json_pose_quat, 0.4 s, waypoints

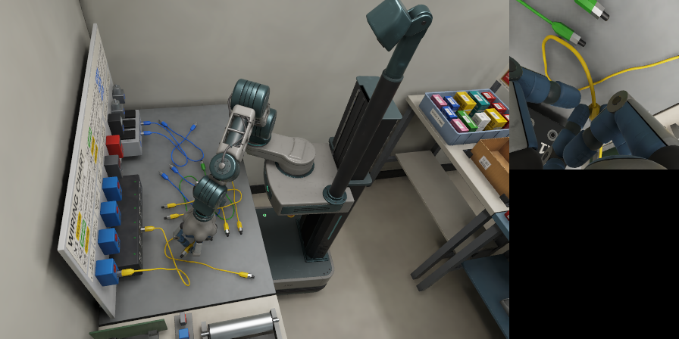R 454 320 911, 21 7 -97, -3 100 6, 33, tips 0 -31 128, -24 0 98, 0 21 155, -21 0 155. Base. Camera 414 835 1916, -15 -62 -77, -99 12 10
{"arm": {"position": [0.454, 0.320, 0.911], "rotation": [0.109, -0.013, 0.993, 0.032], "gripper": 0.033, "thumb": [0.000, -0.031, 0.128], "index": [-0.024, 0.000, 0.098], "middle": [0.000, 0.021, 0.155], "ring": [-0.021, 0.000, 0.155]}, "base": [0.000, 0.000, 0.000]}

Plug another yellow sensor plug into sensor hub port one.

{"arm": {"position": [0.490, 0.325, 0.908], "rotation": [0.167, 0.196, 0.964, 0.060], "gripper": 0.018, "index": [-0.023, 0.000, 0.098], "middle": [0.000, 0.010, 0.149], "ring": [-0.010, 0.000, 0.150]}}
